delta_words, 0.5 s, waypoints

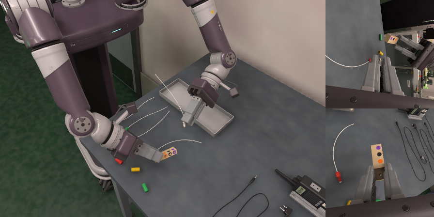R -15 618 360, 78 62 -3, 43 -57 -70, 19. L 83 608 474, -50 45 -74, -57 -82 -11, 8. Camera 720, 1 76 65, 100 -1 0

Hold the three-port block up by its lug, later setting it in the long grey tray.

R left 20 up 32 away 58 tipnear 34 ccw 23 tipright 2 close 19 L left 26 up 34 away 27 tipaway 22 ccw 29 tipleft 49 close 8
